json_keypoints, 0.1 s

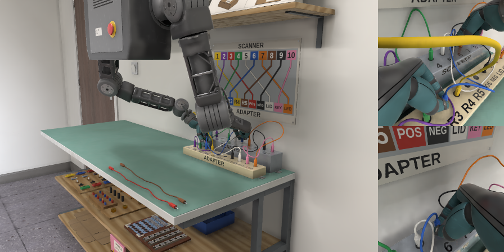R 535 -21 106, 43 37 -82, 64 -76 0, 0, tips 15 37 124, 16 58 126, 7 45 63, -11 43 56. L 437 113 63, -28 -50 -82, -91 41 6, 0, tips 15 -36 125, 16 -57 126, 6 -45 63, -10 -43 55. Base. Camera -510 -971 444, 60 77 -20, 79 -61 0
{"right": {"points": [482.5, -65.7, 204.6, 528.1, -13.8, 105.9, 541.0, -29.1, 105.9], "thumb": [15.2, 36.8, 124.5], "index": [15.7, 58.0, 125.7], "middle": [6.9, 44.9, 62.8], "ring": [-10.6, 43.4, 55.9]}, "left": {"points": [470.7, 173.5, 161.2, 427.7, 117.2, 63.9, 445.9, 109.0, 62.6], "thumb": [14.6, -36.3, 124.8], "index": [16.3, -57.0, 126.1], "middle": [6.4, -44.8, 62.9], "ring": [-10.1, -43.4, 55.4]}, "base": [0.0, 0.0, 0.000]}

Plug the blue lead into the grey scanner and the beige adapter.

{"right": {"points": [479.6, -63.0, 200.5, 526.8, -12.8, 101.7, 539.6, -28.1, 102.1], "thumb": [16.2, 47.8, 121.5], "index": [17.7, 47.0, 122.7], "middle": [6.9, 45.0, 63.6], "ring": [-10.8, 43.6, 56.0]}, "left": {"points": [470.5, 174.0, 160.8, 427.4, 117.7, 63.4, 445.6, 109.5, 62.1], "thumb": [15.6, -46.5, 121.7], "index": [17.8, -47.0, 123.1], "middle": [6.4, -44.9, 62.9], "ring": [-10.1, -43.4, 56.4]}, "base": [-0.1, -0.2, 0.000]}
